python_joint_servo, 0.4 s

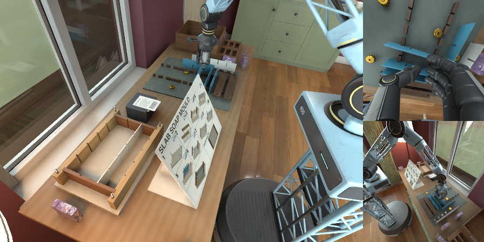R joints 40 47 -14 96 13 35 27, 518 -568 125, 1 -9 -100, 6 -99 9, 10, tips 0 -18 175, 30 16 178, 0 16 178, -30 15 178. Torso joints 603. Base. Camera 549 500 726, 4 -70 -72, -99 -12 6
arm.servo_j([0.691, 0.823, -0.253, 1.670, 0.229, 0.604, 0.464])
arm.gripper.move(0.010)
arm.move_thumb(0.000, -0.018, 0.175)
arm.move_index(0.030, 0.016, 0.178)
arm.move_middle(0.000, 0.016, 0.178)
arm.move_ring(-0.030, 0.015, 0.178)
torso.move(0.603)
base.move(0.000, 0.000, 0.000)

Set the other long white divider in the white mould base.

arm.servo_j([0.798, 0.907, -0.294, 1.495, 0.264, 0.706, 0.499])
arm.move_index(0.030, 0.015, 0.178)
arm.move_middle(0.000, 0.015, 0.178)
arm.move_ring(-0.030, 0.015, 0.177)
